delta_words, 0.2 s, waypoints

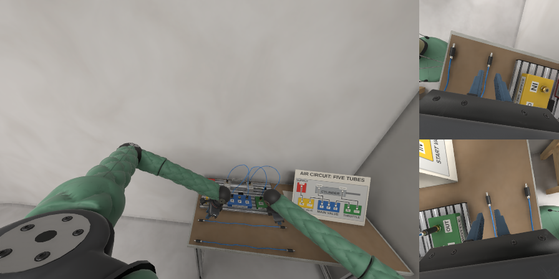R 394 823 435, 38 93 -3, -8 0 -100, 24. L -13 823 468, -38 93 3, 8 0 100, 24. Base. Camera 907, 0 53 85, 100 0 0

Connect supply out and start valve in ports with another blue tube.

R right 6 down 8 near 1 tipright 3 L left 6 down 9 tipleft 3 B500500500
